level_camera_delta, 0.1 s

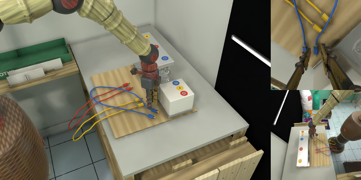R 29 865 837, 3 100 -2, 44 1 90, 31. Camera 1773, -4 68 73, 100 6 0

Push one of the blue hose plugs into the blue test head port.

R502507504500502499500
